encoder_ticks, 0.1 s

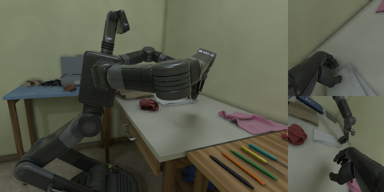R joints 110 58 -87 107 115 -57 -25, 489 -149 942, 5 13 -99, 32 94 14, 37, tips 15 21 124, 21 73 125, 4 73 125, -13 74 122, -28 75 109. L joints 118 28 -120 78 83 -58 65, 652 175 829, -14 -2 -99, -97 -18 15, 30, tips 15 -24 125, 21 -69 125, 4 -69 125, -13 -70 121, -28 -72 109. Torso joints 172. Base. Camera 105 -900 1139, 17 95 -26, 99 -17 4
3297,2709,1054,3266,3361,1402,1759,37,15,21,124,21,73,125,4,73,125,-13,74,122,-28,75,109,3389,2366,681,2939,2993,1388,2793,30,15,-24,125,21,-69,125,4,-69,125,-13,-70,121,-28,-72,109,172,0,0,2048

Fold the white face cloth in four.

3296,2710,1054,3266,3362,1401,1758,37,15,20,125,21,73,126,4,73,125,-13,74,122,-27,75,110,3384,2365,680,2939,2987,1392,2797,30,15,-24,125,21,-69,125,4,-69,125,-13,-70,121,-28,-72,109,172,0,0,2048
